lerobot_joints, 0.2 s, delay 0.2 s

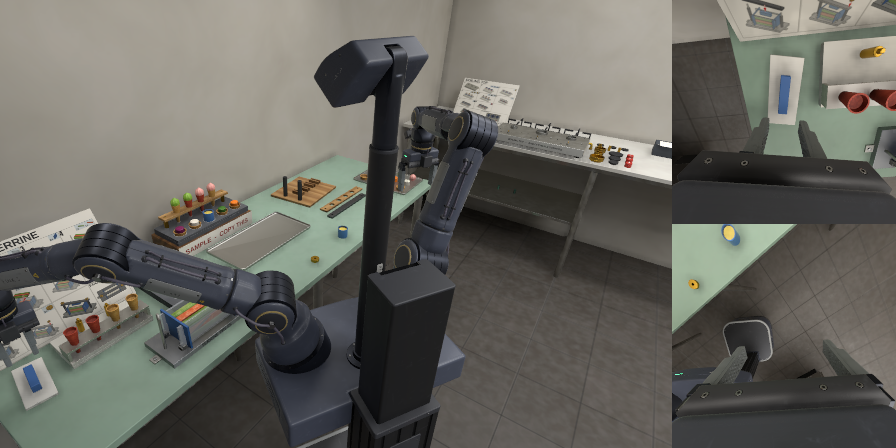R joints 7 5 -11 88 -18 81 -16, 386 -405 315, 0 0 -100, 0 -100 0, 110. L joints 73 41 17 50 -22 73 -39, 284 741 120, 0 -1 -100, 33 -94 1, 41. Torso joints 581. Base. Camera -631 388 888, 77 -38 -50, -43 -90 3
{"right_j1.pos": 6.8, "right_j2.pos": 5.0, "right_j3.pos": -11.5, "right_j4.pos": 88.0, "right_j5.pos": -18.2, "right_j6.pos": 81.2, "right_j7.pos": -16.2, "right_grip.pos": 100, "left_j1.pos": 73.0, "left_j2.pos": 41.2, "left_j3.pos": 17.4, "left_j4.pos": 50.3, "left_j5.pos": -21.6, "left_j6.pos": 72.9, "left_j7.pos": -38.6, "left_grip.pos": 38, "t1.pos": 580.6, "forward.pos": 0.0, "left.pos": 0.0, "turn_left.pos": 0.0}

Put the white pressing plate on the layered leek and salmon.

{"right_j1.pos": 6.8, "right_j2.pos": 5.0, "right_j3.pos": -11.5, "right_j4.pos": 88.0, "right_j5.pos": -18.2, "right_j6.pos": 81.2, "right_j7.pos": -16.2, "right_grip.pos": 100, "left_j1.pos": 72.7, "left_j2.pos": 47.1, "left_j3.pos": 16.0, "left_j4.pos": 50.6, "left_j5.pos": -22.3, "left_j6.pos": 66.5, "left_j7.pos": -38.0, "left_grip.pos": 38, "t1.pos": 580.6, "forward.pos": -0.1, "left.pos": 0.1, "turn_left.pos": 0.0}
